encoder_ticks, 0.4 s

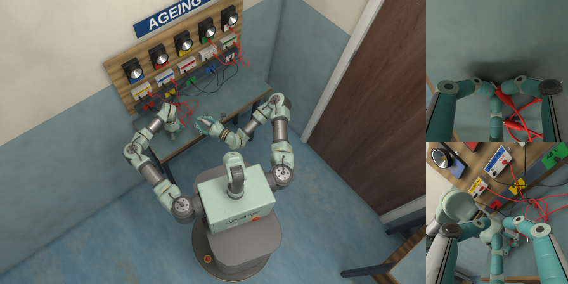R joints 95 27 -127 133 -4 -89 -49, 515 16 959, 80 61 0, 15 -19 -97, 22, tips 0 -19 146, 17 10 146, -16 10 147. L joints 85 28 -90 82 -128 105 63, 569 158 802, 0 0 -100, 74 68 0, 9, tips 0 15 132, 9 -6 131, -10 -7 131. Torso joints 264. Base. Camera -291 160 2298, 44 -12 -89, -32 -95 -3
3131,2358,603,3560,1998,1038,1495,22,0,-19,146,17,10,146,-16,10,147,3012,2369,1024,2977,596,3244,2765,9,0,15,132,9,-6,131,-10,-7,131,264,0,0,2048

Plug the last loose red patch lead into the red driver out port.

3131,2358,603,3560,1998,1037,1495,23,0,-19,146,17,10,146,-16,10,147,3093,2375,1001,3015,648,3276,2575,0,0,11,130,6,-2,129,-7,-2,128,264,0,0,2048
